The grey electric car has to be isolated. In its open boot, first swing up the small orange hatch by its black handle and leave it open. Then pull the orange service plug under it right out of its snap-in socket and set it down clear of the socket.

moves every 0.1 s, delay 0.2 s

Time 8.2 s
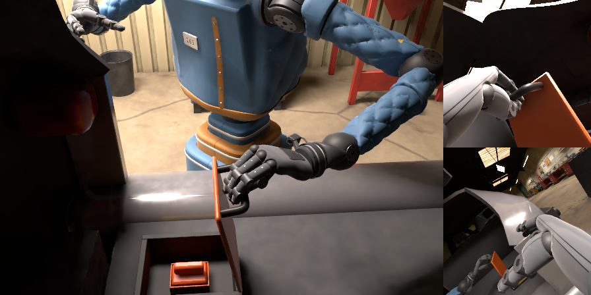C536 R426579480578515439440489421096t517487622i529606624m506607625r482607621e389609598 L505613372425555463547583529000t515454620i524448623m506448622r486434621e609589444

hold
Lm500508496r500506498
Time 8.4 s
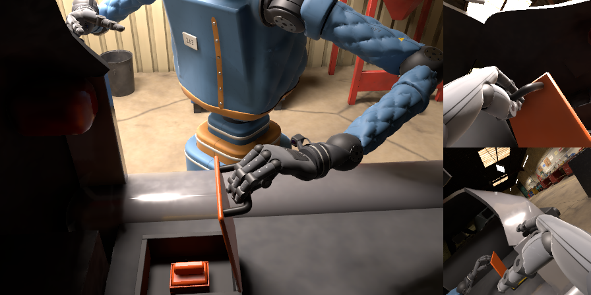C536 R426579480578515439440489421096t517487622i529606624m506607625r482607621e389609598 L505613372424555464546584529000t515454620i524449623m506448622r486433621e609588443

L503494500t507471483i499517491m500507496
Lt505482491i499509495m500502498r500505498
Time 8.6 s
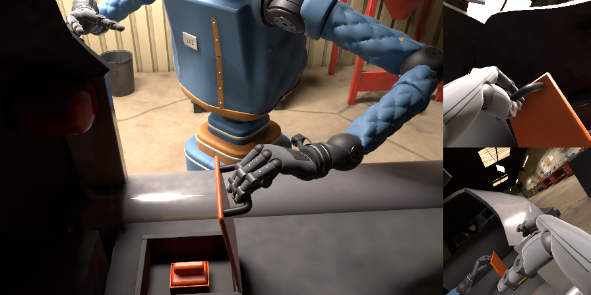C536 R426579480578515439440489421096t517487622i529606624m506607625r482607621e389609598 L505613372424555464546584529000t515454620i524449623m506448623r486433622e609588443

Lt503502500i500495500m500493501r500503499
Lt502516503i501487502m500489502r500501499
